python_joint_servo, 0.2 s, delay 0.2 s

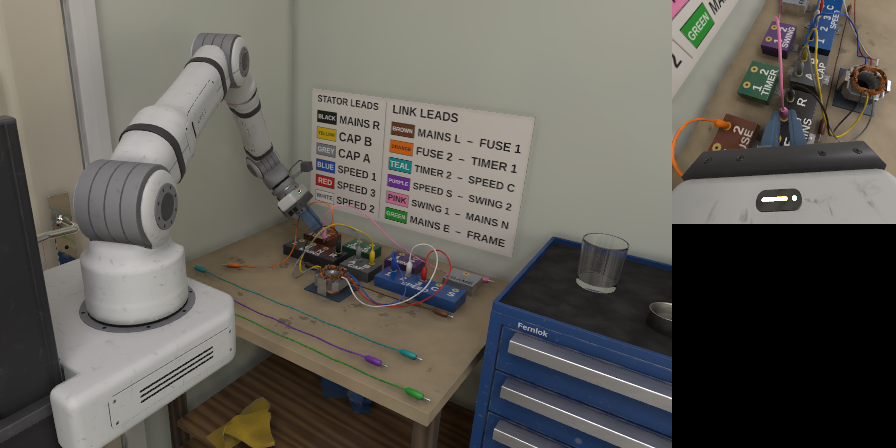R joints -24 60 81 -54 58 130, 682 110 80, 22 -65 -72, -93 -35 3, 11. Torso joints 602. Base. Camera -376 -642 602, 78 52 -36, 56 -82 3
arm.servo_j([-0.420, 1.053, 1.415, -0.939, 1.017, 2.273])
arm.gripper.move(0.011)
torso.move(0.602)
base.move(0.000, 0.000, 0.000)

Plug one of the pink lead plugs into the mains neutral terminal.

arm.servo_j([-0.415, 1.081, 1.405, -0.957, 1.009, 2.286])
arm.gripper.move(0.000)
